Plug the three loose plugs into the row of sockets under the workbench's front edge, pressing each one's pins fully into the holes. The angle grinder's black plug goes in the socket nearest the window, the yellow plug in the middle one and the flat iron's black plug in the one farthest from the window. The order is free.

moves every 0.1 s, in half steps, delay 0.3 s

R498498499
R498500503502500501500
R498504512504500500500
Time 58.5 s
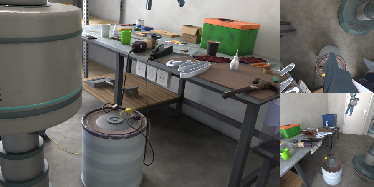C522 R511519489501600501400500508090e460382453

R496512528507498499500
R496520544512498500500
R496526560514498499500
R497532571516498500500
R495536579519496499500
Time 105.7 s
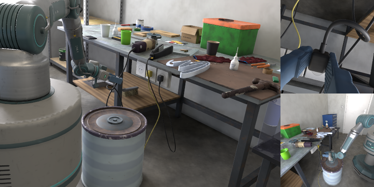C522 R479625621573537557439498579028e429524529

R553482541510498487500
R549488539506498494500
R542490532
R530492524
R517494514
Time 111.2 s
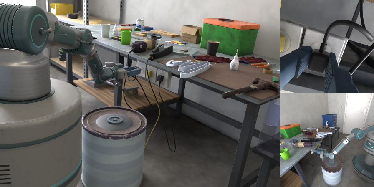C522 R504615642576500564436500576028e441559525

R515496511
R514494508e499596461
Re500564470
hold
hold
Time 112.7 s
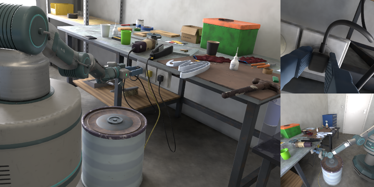C522 R507616644577499564436500577028e440580517

hold
hold
R499496497498500503500e503464515
R495498497493502508500e503410536
R489498491491502511500
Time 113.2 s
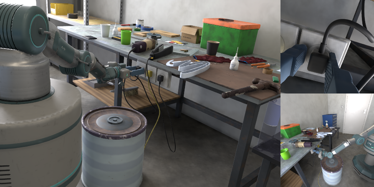C522 R507616645577499564436500577038e441578518

R488496489487502516500
R489496487482500520461
R492494489486500517500
R498494492
hold
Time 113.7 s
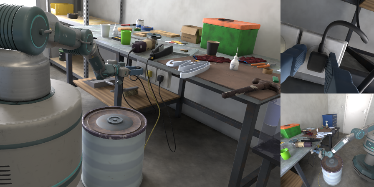C522 R505616644577511563436500577038e442558525

hold
hold
hold
hold
hold
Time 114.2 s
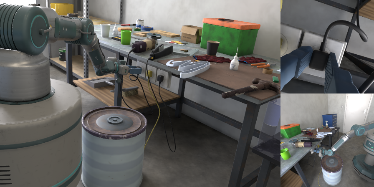C522 R505616643576518563436500577028e442548527

hold
hold
hold
hold
hold
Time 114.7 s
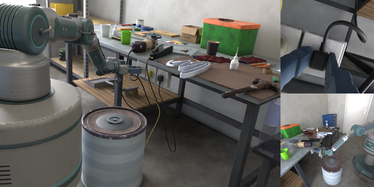C522 R505616643576518563436500577028e442548527

hold
hold
hold
hold
hold
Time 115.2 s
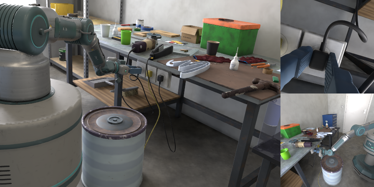C522 R505616643576518563436500577028e442548527

hold
hold
hold
hold
R507496504
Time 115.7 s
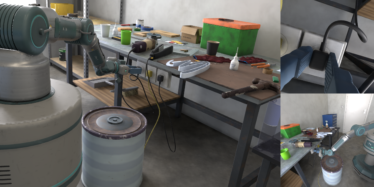C522 R505616643576518563436500577028e442548527

R513496510
R519496515
R523496520
R523496520
hold
R508494507
R500494500
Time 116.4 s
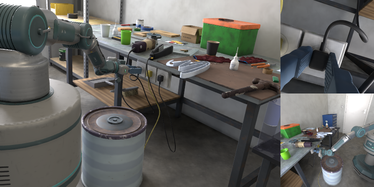C522 R506616644577518561438500578028e442553526

R496494495
R490494492
hold
hold
R489494491
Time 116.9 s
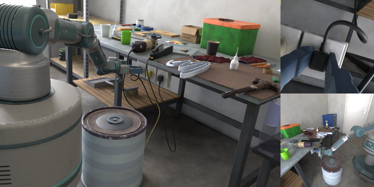C522 R506616644576518562437500577028e442550527

hold
hold
R490494492
R490494492500500500521
hold
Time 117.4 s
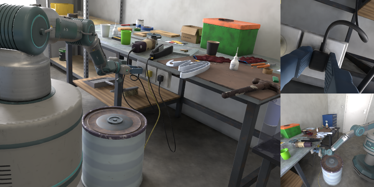C522 R506616644575518563436500577028e443549527

hold
hold
R499496497
R497496496
R492496493
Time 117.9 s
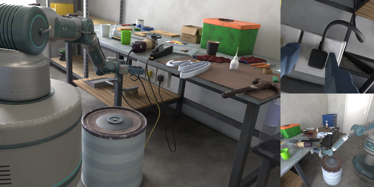C522 R505616643575518563436500576049e442547527

R484496487
R473494478499502502500
R464492471
R455490461496500503500
R449488456495500504500
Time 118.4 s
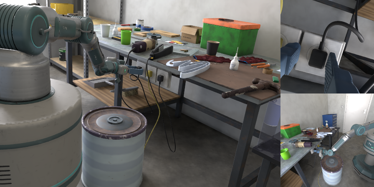C522 R503616642575518563436500577049e440543528

R446484454495502504540
R446486454494502506500
R450486458495500504500
R459486463495500504500
R466490470
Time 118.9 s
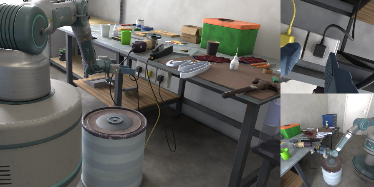C522 R491614632575522562436501577049e435529529

R478492478498502503500
R489496487
R496496495
R499498497
hold
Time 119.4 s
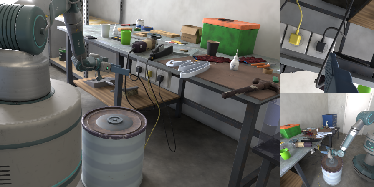C522 R481612624574527562436501577089e430518528

hold
hold
hold
hold
hold
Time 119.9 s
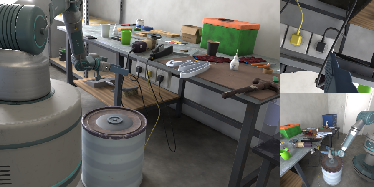C522 R480612623574527561436501577089e429517528

hold
hold
hold
hold
hold
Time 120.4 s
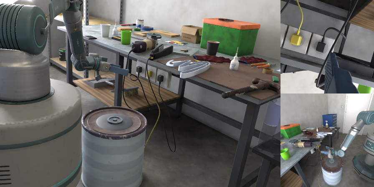C522 R480612623574527561436501577089e429517528

hold
hold
hold
hold
hold
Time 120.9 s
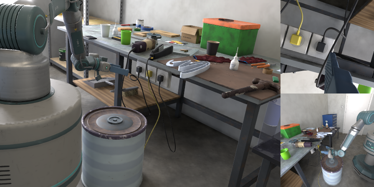C522 R480612623574527561436501577089e429517528

hold
hold
hold
hold
hold
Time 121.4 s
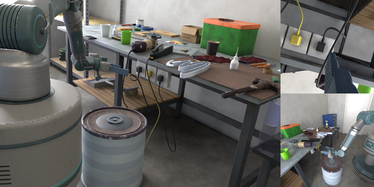C522 R480612623574527561436501577089e429517528

hold
hold
hold
hold
hold
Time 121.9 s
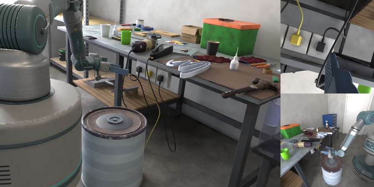C522 R480612623574527561436501577089e429517528

hold
hold
hold
hold
hold
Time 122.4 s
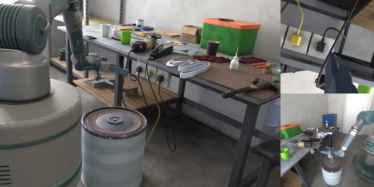C522 R480612623574527561436501577089e429517528

done
